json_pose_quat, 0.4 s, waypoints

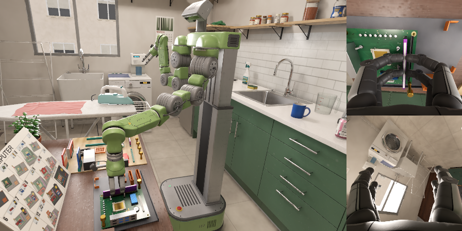R 220 -633 1228, 24 -75 -62, 74 56 -38, 126, tips 18 -74 147, 18 74 147, -18 74 147, -18 -74 147. L 561 508 804, 1 1 -100, 7 -100 -1, 1, tips 19 9 130, 18 -8 130, -18 -8 130, -18 10 130. Base. Camera 557 1222 1381, -28 -90 -34, -96 28 4
{"right": {"position": [0.220, -0.633, 1.228], "rotation": [0.277, 0.327, 0.838, -0.338], "gripper": 0.126, "thumb": [0.018, -0.074, 0.147], "index": [0.018, 0.074, 0.147], "middle": [-0.018, 0.074, 0.147], "ring": [-0.018, -0.074, 0.147]}, "left": {"position": [0.561, 0.508, 0.804], "rotation": [0.007, -0.999, -0.035, -0.004], "gripper": 0.001, "thumb": [0.019, 0.009, 0.130], "index": [0.018, -0.008, 0.130], "middle": [-0.018, -0.008, 0.130], "ring": [-0.018, 0.010, 0.130]}, "base": [0.000, 0.000, 0.000]}

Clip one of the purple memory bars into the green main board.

{"right": {"position": [0.220, -0.633, 1.229], "rotation": [0.276, 0.327, 0.838, -0.338]}, "left": {"position": [0.560, 0.506, 0.790], "rotation": [0.000, -0.999, -0.036, -0.001], "gripper": 0.000, "thumb": [0.019, -0.002, 0.122], "index": [0.019, 0.010, 0.117], "middle": [-0.017, 0.011, 0.116], "ring": [-0.017, -0.010, 0.117]}}
